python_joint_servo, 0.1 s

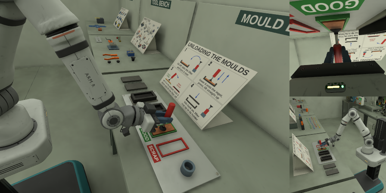R joints 39 28 129 -33 -53 12, 577 -298 78, 93 -20 -29, 21 98 0, 22. Torso joints 426. Base. Camera 256 -567 452, 49 65 -58, 83 -54 9
arm.servo_j([0.685, 0.497, 2.253, -0.569, -0.933, 0.212])
arm.gripper.move(0.022)
torso.move(0.426)
base.move(0.000, 0.000, 0.000)

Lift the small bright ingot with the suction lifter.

arm.servo_j([0.663, 0.475, 2.203, -0.618, -0.757, 0.284])
arm.gripper.move(0.012)
